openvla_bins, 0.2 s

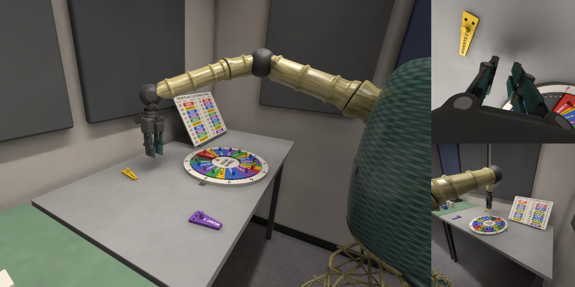R -259 32 895, -4 95 32, 58 -24 77, 28. Camera 417, 5 -94 -33

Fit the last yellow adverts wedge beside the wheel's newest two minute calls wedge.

99 130 120 126 188 148 63
